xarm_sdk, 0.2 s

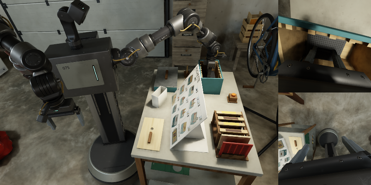R 457 -10 311, 0 0 -100, 0 -100 0, 110. L -76 812 76, 0 -1 -100, 96 -29 0, 49. Base. Camera 958 297 846, -77 0 -64, 9 99 -10
right.set_servo_cartesian([456.9, -9.6, 310.6, -180.0, 0.0, 0.0])
right.set_gripper_position(850)
left.set_servo_cartesian([-75.7, 812.0, 76.0, 180.0, 0.5, 73.0])
left.set_gripper_position(377)
base.move(0.0, 0.0, 0.0)

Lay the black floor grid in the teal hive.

right.set_servo_cartesian([456.7, -9.9, 310.6, -180.0, 0.0, 0.0])
left.set_servo_cartesian([-75.9, 812.5, 46.4, 180.0, 0.5, 72.6])
left.set_gripper_position(300)
